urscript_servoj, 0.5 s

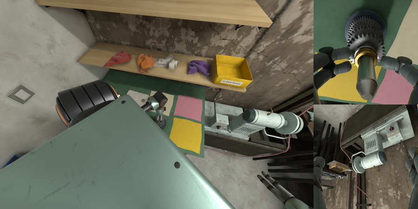R joints -27 75 141 32 -62 -32, 418 -328 1162, 57 1 -82, 0 100 1, 126, tips 0 -75 146, 12 74 147, -12 74 147. L joints -11 17 106 17 -93 -131, 360 315 943, 1 0 -100, 72 70 1, 40, tips 0 30 129, 12 -28 131, -12 -28 130. Torso joints 943. Base. Head 49 57. Camera 98 51 1691, 36 41 -84, 75 -66 0
servoj([-0.4742, 1.3160, 2.4576, 0.5501, -1.0808, -0.5598]) # right
rq_move(0) # right
set_thumb([0.000, -0.075, 0.146]) # right
set_index([0.012, 0.074, 0.147]) # right
set_middle([-0.012, 0.074, 0.147]) # right
servoj([-0.1979, 0.2987, 1.8435, 0.2909, -1.6181, -2.2912]) # left
rq_move(174) # left
set_thumb([0.000, 0.030, 0.129]) # left
set_index([0.012, -0.028, 0.131]) # left
set_middle([-0.012, -0.028, 0.130]) # left
set_torso([0.943])
set_base([0.000, 0.000, 0.0000])
set_head([0.8485, 1.0009])

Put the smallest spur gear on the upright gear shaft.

servoj([-0.4748, 1.3147, 2.4611, 0.5476, -1.0841, -0.5589]) # right
servoj([-0.2656, 0.4321, 1.9151, 0.4155, -1.6165, -2.2199]) # left
set_thumb([0.000, 0.030, 0.130]) # left
set_index([0.012, -0.028, 0.130]) # left
set_base([0.000, 0.000, -0.0002])
set_head([0.8466, 1.0006])
